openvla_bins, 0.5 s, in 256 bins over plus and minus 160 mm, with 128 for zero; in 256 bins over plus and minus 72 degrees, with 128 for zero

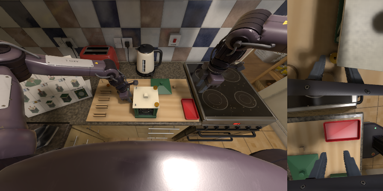R 297 -42 506, 0 54 84, 0 84 -54, 34. L -94 20 674, 23 51 83, 4 84 -53, 38. Base. Head 0 57. Camera 628, 0 -54 -84

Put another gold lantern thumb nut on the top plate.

128 128 128 128 128 128 78 128 136 140 128 128 128 88 128 128 128 128 128
